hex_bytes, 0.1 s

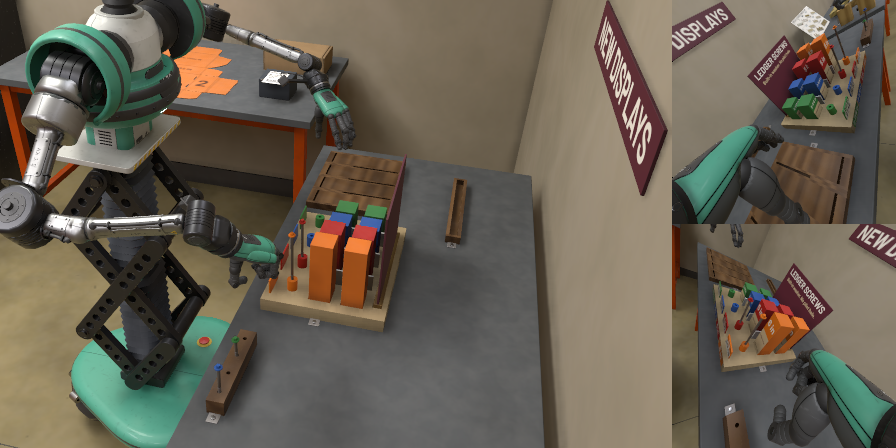R -115 835 1029, 4 100 6, 83 -7 55, 23, tips 16 20 106, 17 74 108, 7 44 74, -10 41 66, -21 39 59. L 25 852 1685, 9 99 -12, -56 15 81, 96, tips 15 12 123, 21 -105 124, 4 -107 126, -13 -107 122, -28 -105 102. Base. Camera 1804, 3 56 83, 100 -5 0

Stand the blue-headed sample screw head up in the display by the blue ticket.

75271B8277F08207E5C2F800800800800800800800800800800800800800800800800800800800800800007800800800800800800800800800800800800800800800800800800
